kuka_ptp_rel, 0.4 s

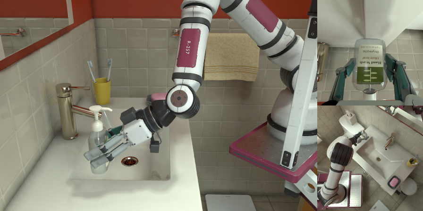R joints -42 43 42 121 -135 55 137, 541 578 958, 58 64 -51, -75 67 0, 74. Torso joints 385. Camera -20 900 1356, 66 -63 -41, -69 -72 0

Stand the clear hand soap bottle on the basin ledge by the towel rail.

PTP_REL {A1 3.64, A2 -4.94, A3 -0.66, A4 6.87, A5 8.71, A6 6.47, A7 5.69}
GRIP(68.1)
